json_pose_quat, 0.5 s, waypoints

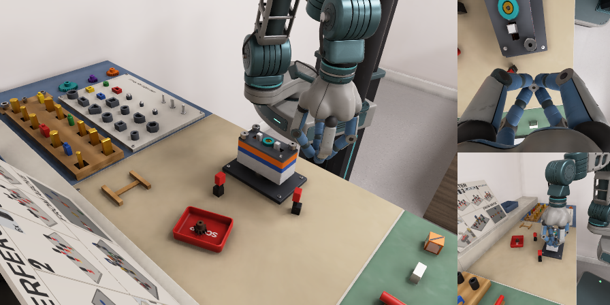R 311 423 125, 0 0 -100, -83 56 0, 13, tips 0 -16 157, 16 0 157, 0 16 157, -16 0 157. Base. Camera 740 841 537, -38 -71 -60, -89 45 3
{"arm": {"position": [0.311, 0.423, 0.125], "rotation": [0.002, -0.470, 0.883, 0.001], "gripper": 0.013, "thumb": [0.000, -0.016, 0.157], "index": [0.016, 0.000, 0.157], "middle": [0.000, 0.016, 0.157], "ring": [-0.016, 0.000, 0.157]}, "base": [0.000, 0.000, 0.000]}

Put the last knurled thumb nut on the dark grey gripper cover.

{"arm": {"position": [0.361, 0.380, 0.138], "rotation": [0.002, -0.817, 0.576, 0.000], "gripper": 0.000, "thumb": [0.000, -0.010, 0.154], "index": [0.006, 0.000, 0.153], "middle": [0.000, 0.007, 0.153], "ring": [-0.007, 0.000, 0.153]}}
